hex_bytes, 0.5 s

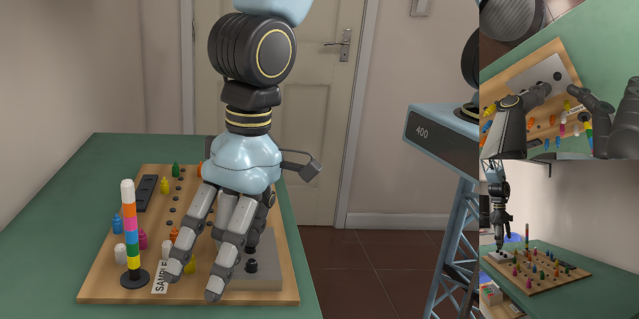R 16 346 511, 0 100 0, -51 0 -86, 28, tips 0 -26 176, 30 123 158, 0 25 178, -30 125 157. Camera 425, 1 39 92, 100 -3 0

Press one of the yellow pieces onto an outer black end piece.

4D39017D97A88014DBD00800800800800800800800800800800800800
